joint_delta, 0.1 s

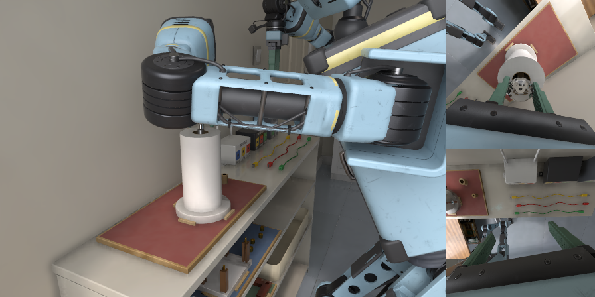R joints 170 77 -105 121 -59 115 -131, 324 -380 364, 0 0 -100, 0 -100 0, 110. L joints 120 20 -74 102 98 -106 -162, 448 51 261, 0 -1 -100, 91 42 0, 45. Torso joints 414. Base. Camera 168 808 446, 27 -91 -30, -96 -28 -1

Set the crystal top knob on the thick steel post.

L500500500500499499501490 B500500500
